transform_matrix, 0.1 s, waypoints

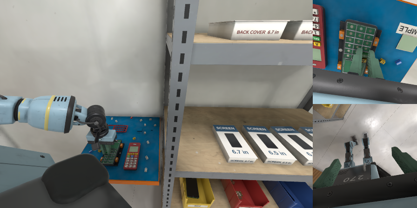R 264 -141 357, 0 0 -100, 0 -100 0, 110. L 308 487 42, 0 1 -100, -60 80 1, 13. Base. Head 39 32. Camera 152 56 546, 66 54 -52, 63 -78 0
right matrix: 1.000 0.000 -0.004 0.264 0.000 -1.000 -0.005 -0.141 -0.004 0.005 -1.000 0.357; gripper: 0.110
left matrix: -0.803 -0.596 -0.002 0.308 -0.596 0.803 0.010 0.487 -0.004 0.009 -1.000 0.042; gripper: 0.013
base: 0.000 0.000 0.000
head: 0.681 0.550

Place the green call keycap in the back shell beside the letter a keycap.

right matrix: 1.000 0.000 0.000 0.264 0.000 -1.000 0.001 -0.141 0.000 -0.001 -1.000 0.358
left matrix: -0.808 -0.589 0.000 0.308 -0.589 0.808 0.006 0.487 -0.003 0.005 -1.000 0.042; gripper: 0.023
base: 0.000 0.000 -0.001
head: 0.675 0.551
